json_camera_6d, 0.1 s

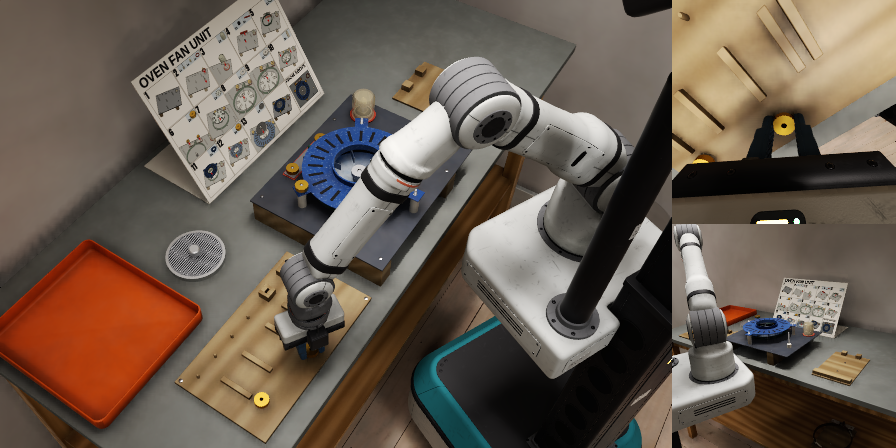R -45 224 1280, 0 61 79, 91 -33 25, 24. Base. Camera 1170, 0 -61 -79
{"arm": {"position": [-0.045, 0.224, 1.280], "rotation": [-0.414, -0.720, 0.558, 0.910, -0.326, 0.254], "gripper": 0.024}, "base": [0.000, 0.000, 0.000]}

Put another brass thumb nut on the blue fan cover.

{"arm": {"position": [-0.044, 0.207, 1.266], "rotation": [-0.414, -0.720, 0.558, 0.910, -0.326, 0.254], "gripper": 0.014}, "base": [0.000, 0.000, 0.001]}
